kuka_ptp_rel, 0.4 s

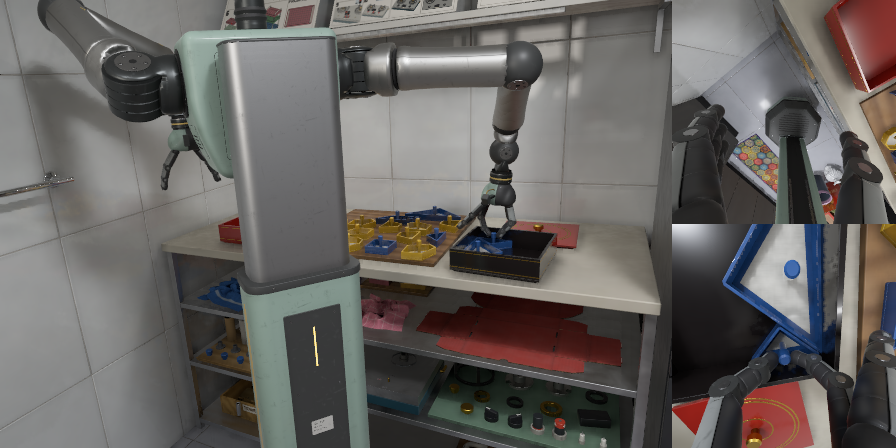R joints 89 130 -118 100 -58 1 27, 90 -654 58, 8 5 -100, 86 51 10, 12, tips 0 -15 145, 23 95 136, 0 15 147, -23 95 136. L joints 125 24 -126 116 -59 21 -93, 469 120 261, 0 0 -100, 0 -100 0, 126, tips 0 76 145, 23 -74 147, 0 -74 147, -23 -74 147. Torso joints 783. Base. Camera -995 264 495, 89 -36 -27, -39 -92 -7

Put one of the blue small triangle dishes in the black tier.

R: PTP_REL {A1 -3.69, A2 -0.18, A3 7.64, A4 2.72, A5 -4.41, A6 1.82, A7 1.65}
R: GRIP(24.0)
R: SET_thumb({thumb_x 0.0, thumb_y -7.7, thumb_z 0.1})
R: SET_index({index_x 0.0, index_y 2.0, index_z -2.2})
R: SET_middle({middle_x 0.0, middle_y 6.8, middle_z 0.2})
R: SET_ring({ring_x 0.0, ring_y 2.0, ring_z -2.2})
L: PTP_REL {A1 -0.05, A2 -0.06, A3 -0.02, A4 -0.13, A5 0.01, A6 0.04, A7 -0.06}
